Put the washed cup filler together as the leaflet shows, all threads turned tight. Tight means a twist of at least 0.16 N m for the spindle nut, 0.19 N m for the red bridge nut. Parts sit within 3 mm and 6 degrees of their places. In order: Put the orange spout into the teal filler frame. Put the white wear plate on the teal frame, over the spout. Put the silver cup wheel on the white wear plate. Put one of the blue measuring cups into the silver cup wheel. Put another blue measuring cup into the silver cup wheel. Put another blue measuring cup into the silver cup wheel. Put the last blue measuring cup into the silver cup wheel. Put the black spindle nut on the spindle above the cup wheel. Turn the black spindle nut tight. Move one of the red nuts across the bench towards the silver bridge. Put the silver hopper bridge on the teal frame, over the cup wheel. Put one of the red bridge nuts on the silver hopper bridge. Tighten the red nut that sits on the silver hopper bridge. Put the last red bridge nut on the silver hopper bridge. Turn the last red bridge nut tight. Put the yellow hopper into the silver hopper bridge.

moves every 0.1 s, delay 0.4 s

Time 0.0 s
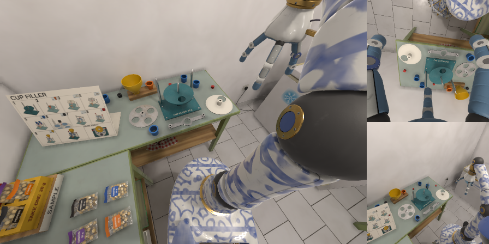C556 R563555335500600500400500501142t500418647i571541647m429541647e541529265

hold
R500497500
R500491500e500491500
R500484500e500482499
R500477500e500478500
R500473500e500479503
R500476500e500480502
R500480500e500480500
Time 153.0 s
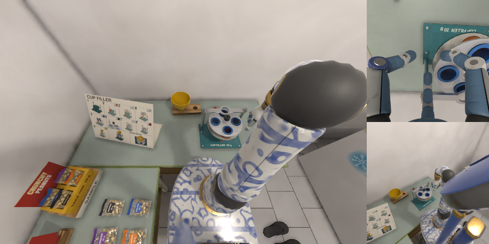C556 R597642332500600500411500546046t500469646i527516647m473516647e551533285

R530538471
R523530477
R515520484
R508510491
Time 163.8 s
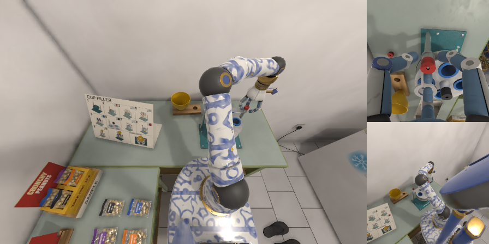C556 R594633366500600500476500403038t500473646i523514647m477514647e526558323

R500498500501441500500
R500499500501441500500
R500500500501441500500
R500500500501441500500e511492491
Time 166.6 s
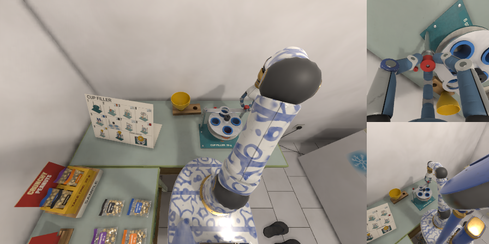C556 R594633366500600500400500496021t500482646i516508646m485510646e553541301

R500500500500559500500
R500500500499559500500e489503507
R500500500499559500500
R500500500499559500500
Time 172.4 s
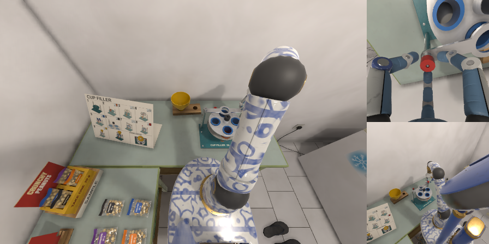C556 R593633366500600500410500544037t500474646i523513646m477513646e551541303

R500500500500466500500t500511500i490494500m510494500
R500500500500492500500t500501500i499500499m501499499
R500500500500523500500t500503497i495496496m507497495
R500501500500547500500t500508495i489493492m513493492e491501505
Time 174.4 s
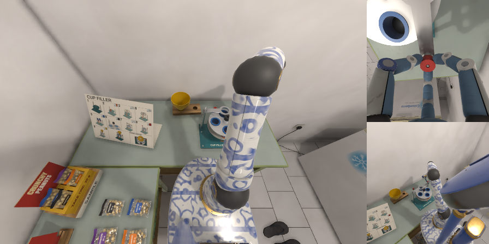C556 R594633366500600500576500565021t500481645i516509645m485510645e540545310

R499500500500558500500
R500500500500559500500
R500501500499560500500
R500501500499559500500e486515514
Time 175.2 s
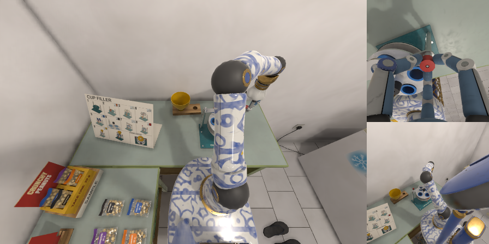C556 R594633366500600500546500411021t500481645i516509645m484509645e529553319

R500501500499534500500t500503499i497498499m504498499e494512508
R501500500500512500500t500499500i501500500m499500500
Rt500499500i501501500m499500500
R501501500t500498500i501501500m498500500
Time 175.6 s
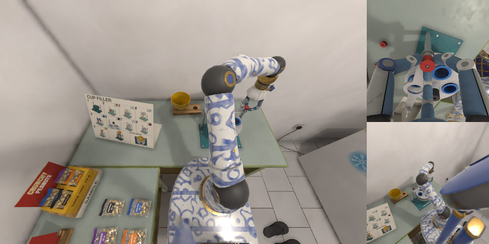C556 R593633366500600500460500409021t500481645i516509645m484509645e524559324

Rt500498500i502501500m498500500
Rt500497500i503502500m497501500
Rm497501499
hold
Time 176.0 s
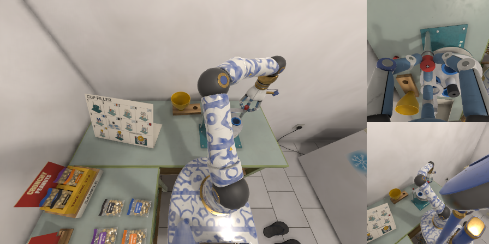C556 R594633366500600500442500419025t500479645i517510646m482510646e524561325

Rt500498500i502501500m498502500
Rt500498501i502501501m498502501
Rt500498501i502501501
Rt500498501i502501501
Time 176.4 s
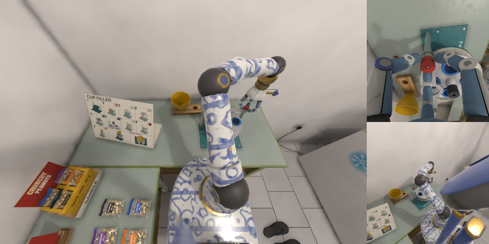C556 R594633366500600500442500419030t500477645i520511646m480511646e524561325

hold
Rm499501500
R500500500500496500500
R499500500500477500500
R499499500500456500500
R500499500501447500500
R500500500501445500500e509486490
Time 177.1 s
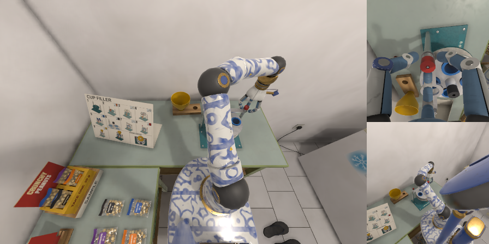C556 R594633366500600500443500418037t500474647i523513647m477513646e524560325

R500500500501445500500
R500499500501445500500
R500499499501445500500
R500499499501445500500
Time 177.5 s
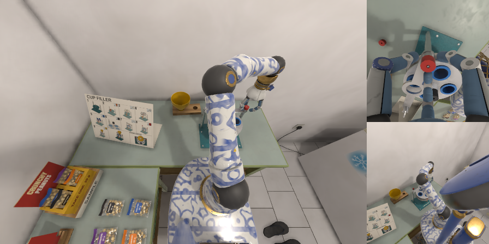C556 R594633366500600500505500400037t500473647i523513647m477514646e528555320

R500499500501445500500e511492491
R500499500501445500500
R500500500501444500500
R500500500500445500500
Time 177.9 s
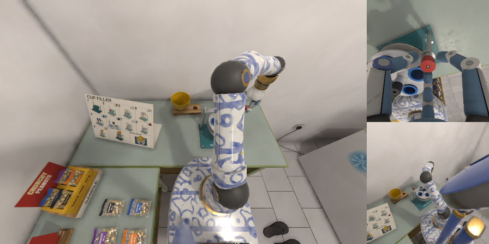C556 R593633366500600500578500437037t500473647i523513647m477514646e533549315

R500499500500445500500
R500499500501445500500
R500499500501445500500
R500500500501445500500
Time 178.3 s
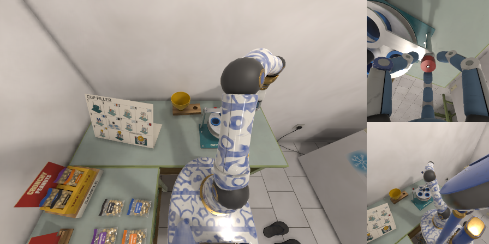C556 R593633366500600500599500516037t500473647i523513647m477514646e538546311

R500500500500446500500e508497495
R500499500500446500500
R500500500501445500500
R500500499501445500500t500503500i498499500m502499500
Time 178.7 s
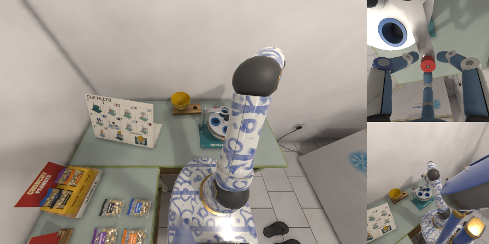C556 R593633366500600500553500585037t500473647i523513647m477514646e544543307

R500499500500445500500t500508500i493496500m507496500
R500499500500449500500t500512500i490494500m510494500
R500500500500469500500t500512500i489494500m510494500
R500500500500493500500t500502499i498499499m502499499
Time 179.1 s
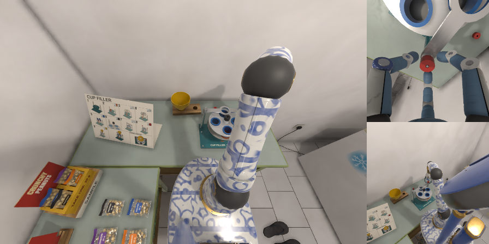C556 R593633366500600500462500593037t500474647i523513647m477514646e548542304

R499501501500523500500t500509494i488493492m512493492
R500501501500546500500t500518488i478487483m523487483e490503506
R500500500500556500500t500522486i474485480m526485481
R500500500499558500500t500521488i475486482m524485483
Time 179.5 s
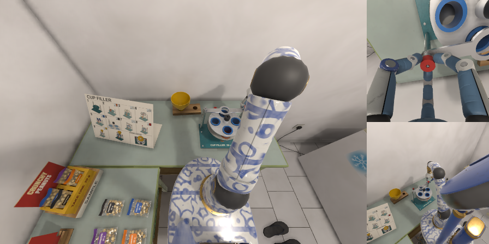C556 R593633366500600500424500565022t500481648i516510648m482510648e550541303

R500499500499558500500
R500499500500558500500
R500499500500557500500
R500499499499558500500e487505509
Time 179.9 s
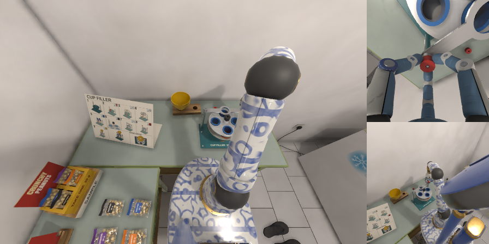C556 R593633366500600500492500600020t500482645i515508645m484510645e546542306

R500500499499557500500
R499500500500557500500
R500500499500558500500
R500500499499554500500e487508510
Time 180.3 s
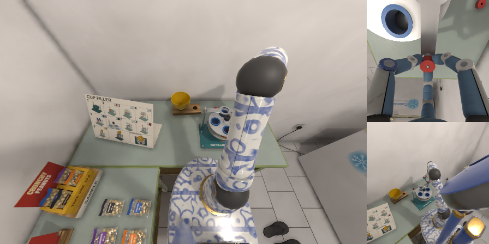C556 R593633366500600500564500577020t500482645i515508645m484510645e541544309

R499500500499533500500
R499499500500511500500
Ri474489483m522482484
R499500499500500500500
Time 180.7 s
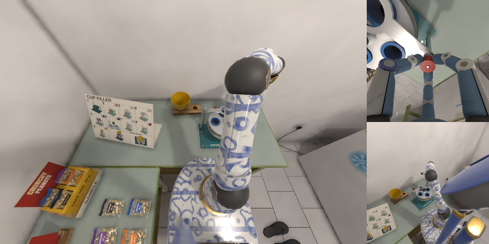C556 R594633366500600500600500501020t500482645i516508645m485510645e536547313

Ri473490483m521481484
R500499500500502500500
R500499500500510500500
R499500499499519500500
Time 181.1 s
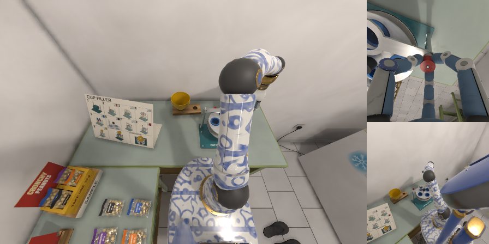C556 R593633366500600500598500482020t500482645i516507645m486512645e535547313

R499500499499524500500m521480483
R499499499500525500500
R499500499500525500500i472491482m520479483
R499500500500525501500
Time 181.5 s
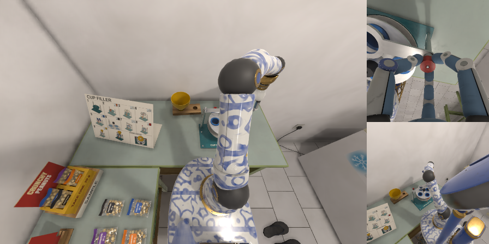C556 R593633366500600500594500467020t500482645i516507645m486511645e534548314

R499499500500526501500i471493482m519478483
R499500499500524500500
R499500500499515500500i471495483m518476483
hold
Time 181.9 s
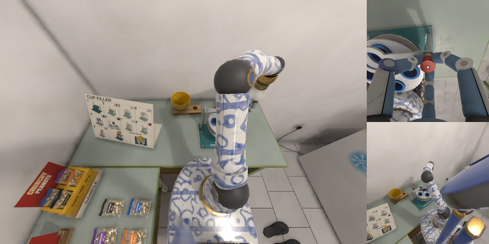C556 R593633366500600500576500435020t500482645i517505645m486512645e532550316

R500499500500501500500i469495483
hold
R499500500500502500500i469496482e497502502
R499500500500508500500e495504503
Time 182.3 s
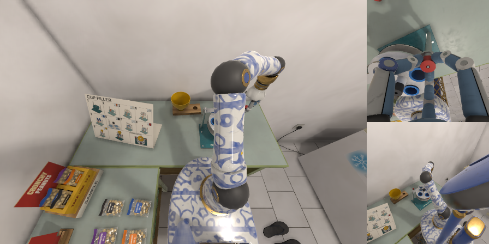C556 R593633366500600499559500419020t500482645i517505645m486511645e531551317

R500500500500515500500t501519490i469496482m518476484
R500500499500519500500
R500500500500519500500
R500500500499519500500
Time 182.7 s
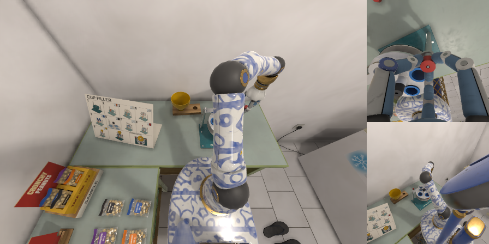C556 R593633366500600500553500415020t500482645i517506645m485511645e530552318

R499500500499518500500
R500500500500512500500
Rt501519489i469496482m518477483
hold
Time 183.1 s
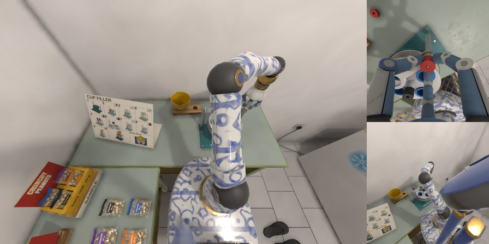C556 R594633366500600500531500405020t500482645i516507645m485510645e529554319

hold
Rt500510495i483496492m511490493
Rt500500501i500499500m501500500
Rt500499500i501500500m499500500
R500500500t500498500i500501500m498500500
Rt500498499i500502500m498500500
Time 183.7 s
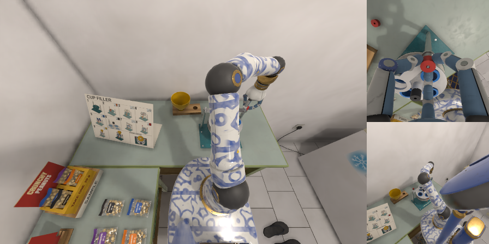C556 R594633366500600500522500403020t500482645i517507645m485510645e528554320

Rt500498500i501502500m498500500
Rt500493500i506506500m493502500
Rt500493501i506507500m493502501
Ri505505501
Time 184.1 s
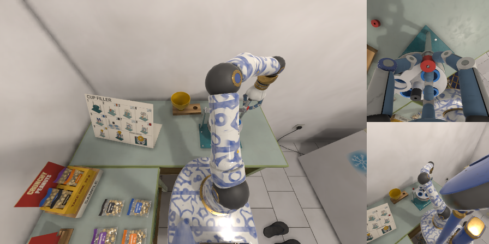C556 R593633366500600500521500402025t500479646i519507646m483512645e528554320

hold
hold
Rt500499500
hold
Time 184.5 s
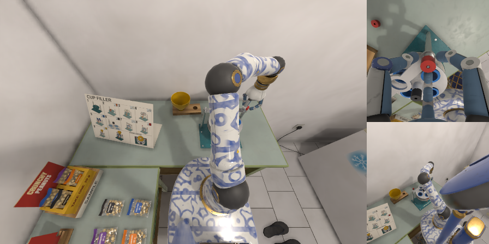C556 R593633366500600500521500402039t500473646i524513646m477514646e528554320

hold
R499491502
R496482506500498500500
R489481517500491500500
R482486527500484500500
R479499532500476500500
R479511531500469501500
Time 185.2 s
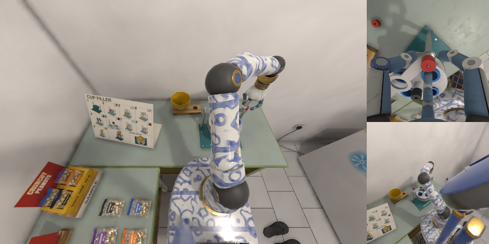C556 R593630367500600500522500402041t500471646i525514647m476514646e528553319

R482519527501465501500e501511511
R485523523501463500500
R487524520501463500500
R489524518501463501500
